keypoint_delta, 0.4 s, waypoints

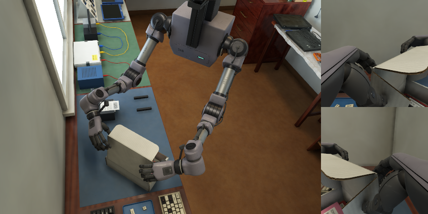R -172 1007 650, 61 72 -34, -12 -34 -93, 60, tips 15 9 124, 24 84 126, 5 84 126, -14 85 122, -36 85 110. L 18 1007 528, -56 72 40, 80 34 50, 61, tips 15 -8 124, 24 -84 125, 5 -84 125, -14 -84 121, -36 -84 110. Base. Camera 1989, 5 75 66, 100 -7 0

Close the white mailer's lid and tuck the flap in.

R506506510498498495500501503t502502500i500500500m500499500r500500500l500500500 L507506512493499497502501500t503497500i500500500m500500500r500500500l500500500 B500500500
